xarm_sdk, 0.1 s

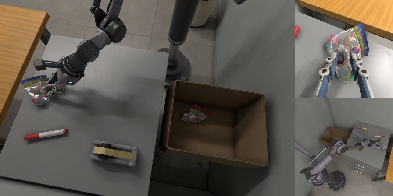R 728 95 769, 71 -24 -66, -32 -95 0, 29. Camera 598 475 1357, -21 -25 -95, -82 58 3
arm.set_servo_cartesian([727.7, 94.7, 768.6, 180.0, -48.4, -18.9])
arm.set_gripper_position(236)

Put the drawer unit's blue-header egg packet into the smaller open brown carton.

arm.set_servo_cartesian([724.9, 95.7, 790.6, 180.0, -47.9, -19.4])
arm.set_gripper_position(197)
